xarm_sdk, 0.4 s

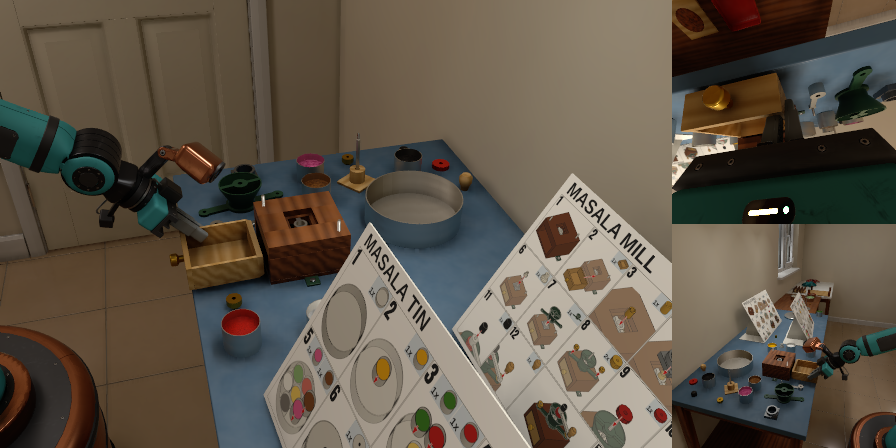R 540 -88 43, 66 -9 -75, 13 99 0, 5. Camera 364 -1056 747, 34 74 -58, 91 -41 1
arm.set_servo_cartesian([539.8, -88.3, 42.9, -179.8, 41.6, 172.4])
arm.set_gripper_position(35)

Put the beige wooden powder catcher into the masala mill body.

arm.set_servo_cartesian([549.1, -90.3, 41.4, -178.8, 41.2, 171.0])
arm.set_gripper_position(0)
